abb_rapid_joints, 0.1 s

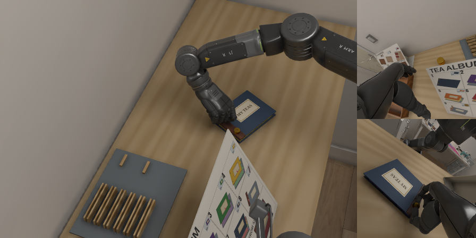R joints 89 56 -102 53 -58 103 40, 440 -461 22, 0 0 -100, -71 70 0, 5, tips 18 33 106, 19 60 108, 7 45 63, -10 42 56, -22 42 51. L joints 91 27 -45 86 51 -107 39, 588 171 318, 0 0 -100, -100 0 0, 96, tips 15 12 123, 21 -106 124, 4 -106 125, -13 -107 122, -28 -104 102. Torso joints 243. Base. Camera 649 405 1116, -6 -63 -78, -99 13 -2
T_ROB_R: MoveAbsJ [89.1,56.1,-102.0,53.0,-58.4,103.1,40.5], vmax, fine, tool0;
T_ROB_R: g_MoveTo 4.6;
T_ROB_R: Set_thumb [18.2,32.6,106.2];
T_ROB_R: Set_index [18.9,59.8,107.7];
T_ROB_R: Set_middle [6.6,44.6,62.8];
T_ROB_R: Set_ring [-9.8,42.4,56.0];
T_ROB_R: Set_little [-22.1,42.2,51.1];
T_ROB_L: MoveAbsJ [90.5,26.7,-44.7,86.0,50.5,-106.5,38.5], vmax, fine, tool0;
T_ROB_L: g_MoveTo 96.0;
T_ROB_L: Set_thumb [15.1,12.0,123.1];
T_ROB_L: Set_index [21.1,-105.7,124.2];
T_ROB_L: Set_middle [4.0,-106.2,125.3];
T_ROB_L: Set_ring [-12.5,-106.9,121.5];
T_ROB_L: Set_little [-28.1,-104.4,102.2];
Set_torso [243.3];
Set_base [0.0,0.0,0.0];

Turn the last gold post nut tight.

T_ROB_R: MoveAbsJ [87.3,63.8,-98.9,58.8,-51.5,91.1,62.2], vmax, fine, tool0;
T_ROB_R: g_MoveTo 0.0;
T_ROB_R: Set_thumb [18.8,41.3,102.6];
T_ROB_R: Set_index [20.1,51.0,103.5];
T_ROB_R: Set_middle [6.6,44.6,62.7];
T_ROB_R: Set_ring [-10.0,41.7,56.2];
T_ROB_R: Set_little [-21.8,42.2,51.0];
Set_base [-0.1,0.3,0.0];
